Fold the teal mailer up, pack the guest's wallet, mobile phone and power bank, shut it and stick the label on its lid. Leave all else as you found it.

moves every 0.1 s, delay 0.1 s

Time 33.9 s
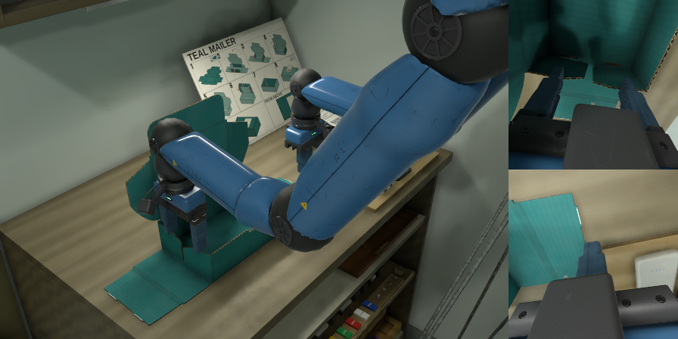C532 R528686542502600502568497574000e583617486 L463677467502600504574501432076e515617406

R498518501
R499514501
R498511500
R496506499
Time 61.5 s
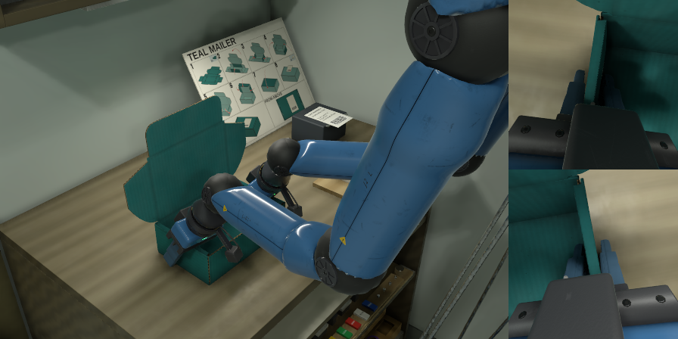C532 R496691514471585545567484573021e586624465 L456691470453585524566516573024e529625394

L497499501
L497494501501500503485
L497495502
hold
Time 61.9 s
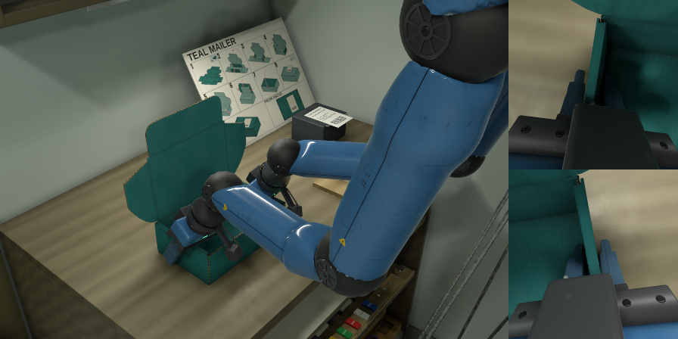C532 R497691514471585544567485573021e588624464 L456689470452584524566516573020e530625393

L498499501
L498500501499499503500
L498503501
L497506501499499503508
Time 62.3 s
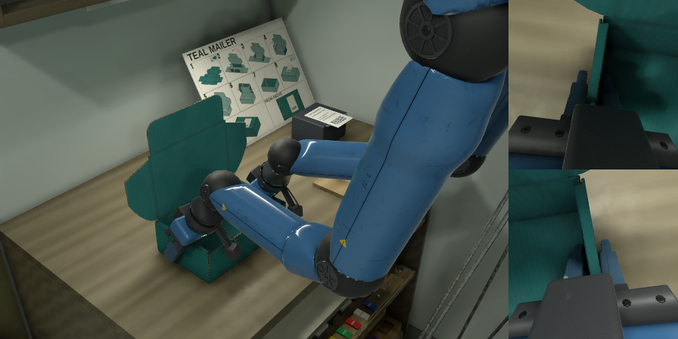C532 R497691514471585544567485573021e588624464 L456689470453585525566515573018e530625393

L497507500
L497508500
L497509499
L497511499498499503510
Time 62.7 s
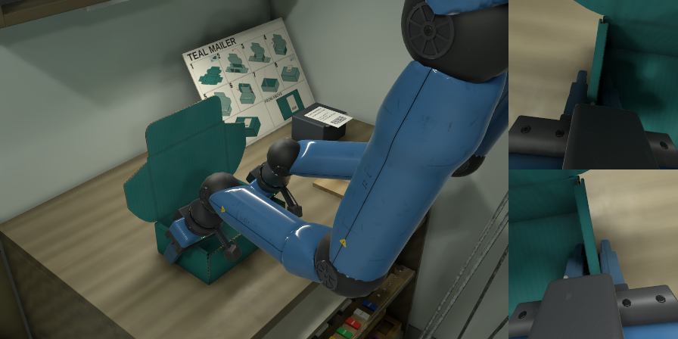C532 R496691514471585545567484573021e587624464 L455690470453584526566515573020e530625393

L497513499499499502490
L498513500500499502490
L498515500
L498516500
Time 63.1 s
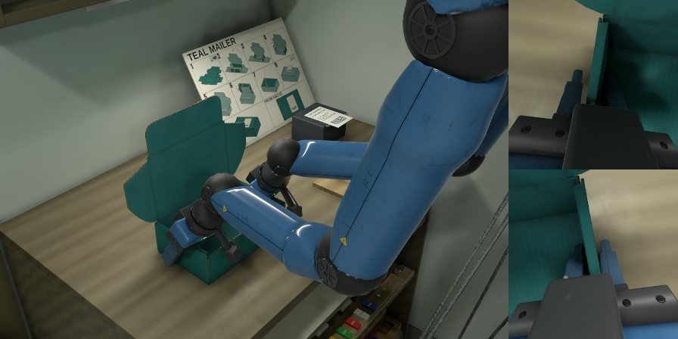C532 R496691514471585545567484573021e587624464 L455690470452584524566517573030e530625393

hold
L496516498
hold
hold
hold
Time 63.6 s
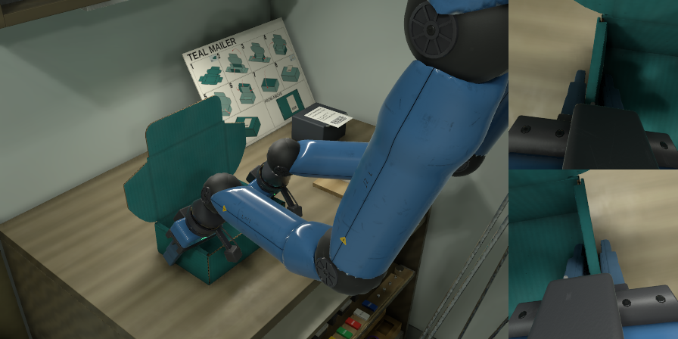C532 R496691514471585545567484573021e586624464 L455690470452584525566516573023e529625394

L497516499
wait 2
L498516499500499502503
L498517500
L498518500
L498519500
L498519500
L498520500500499503500
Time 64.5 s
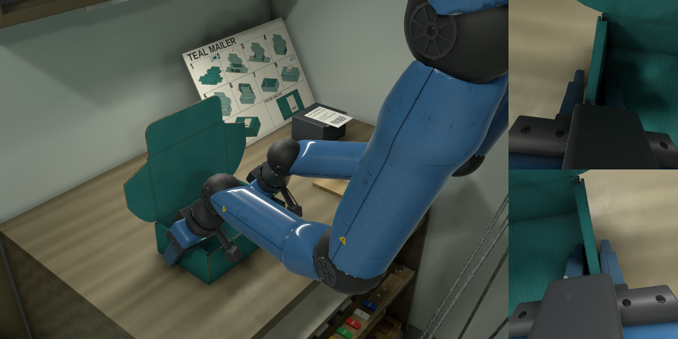C532 R496691514471585545567484573021e586624464 L456691470453585524566516573026e529625394

hold
hold
hold
L498512500
L498505501501498503495
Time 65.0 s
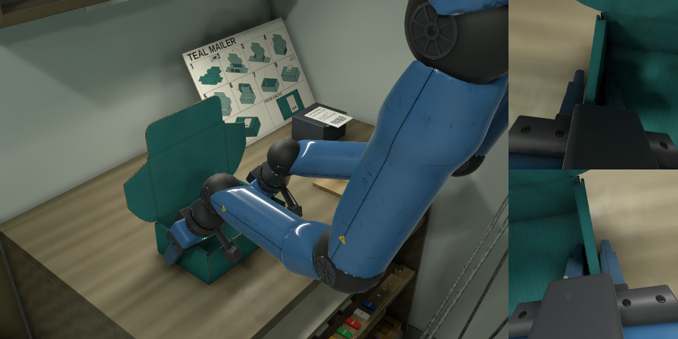C532 R496691514471585545567484573021e587624464 L456691470453585524567517572026e529625394

L498499501
L498495502
L499495502
hold
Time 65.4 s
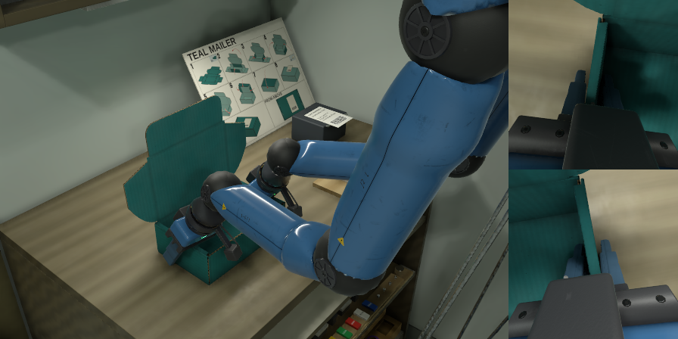C532 R496691514471585545567484573021e587624464 L455690470452585523566517573022e530625393

L500499502
hold
L500501502
L500504502
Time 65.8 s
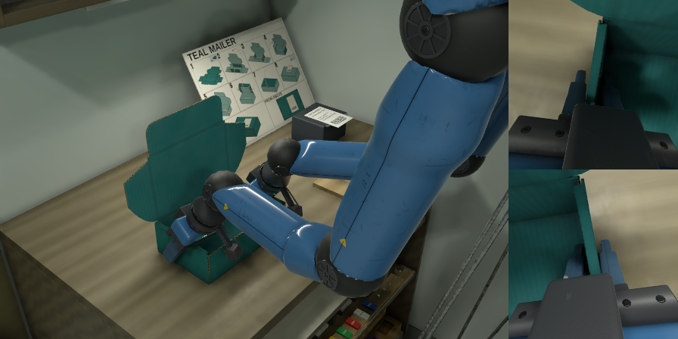C532 R496691514471585545567484573021e587624464 L455689470451584524565517574022e530625393

L500505502
L500507502
L500510502
L500512501
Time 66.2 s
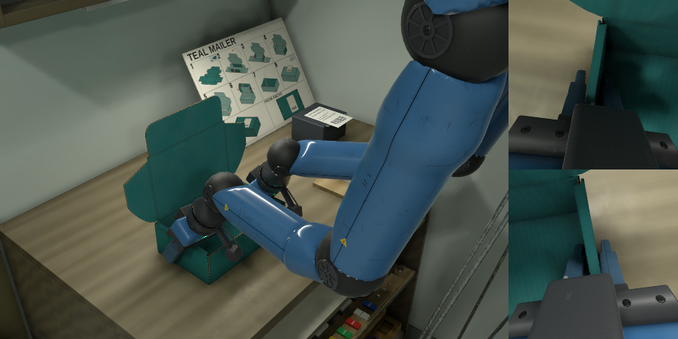C532 R496691514471585545567484573021e587624464 L455689470450583524565517574022e530625393

L500514501
L500516501
L500516501
L499515501500500500497
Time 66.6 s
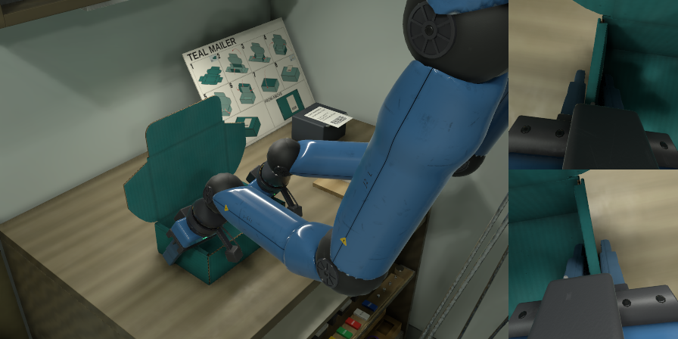C532 R496691514471585545567484573021e587624464 L455690470451584524565517574023e530625393

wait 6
L499516501
L499517501
L499519501
L499520501
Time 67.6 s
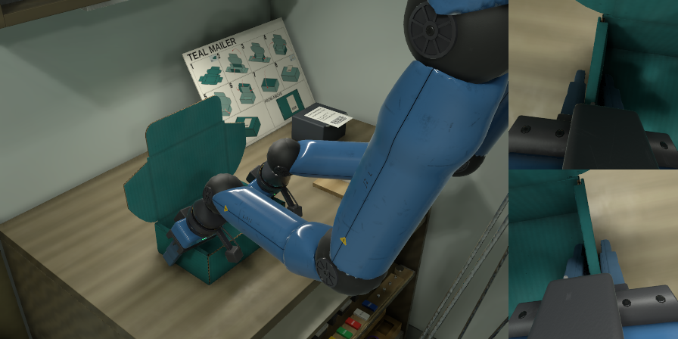C532 R496691514471585545567484573021e587624464 L455691470451584524565517574023e530625394

L499520501
hold
hold
hold
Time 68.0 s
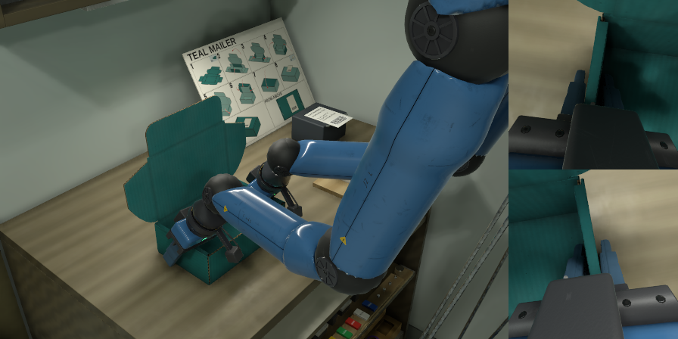C532 R496691514471585545567484573021e586624464 L455691470452584524565517574023e529625394

hold
hold
L498520501500500502505
hold
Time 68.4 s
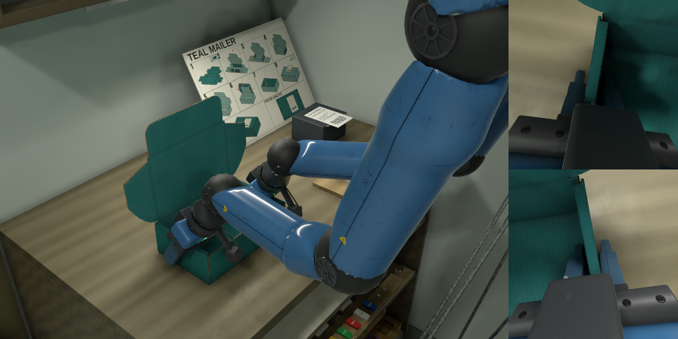C532 R496691514471585545567484573021e586624464 L455691470452584524565516574023e529625394

hold
hold
hold
hold
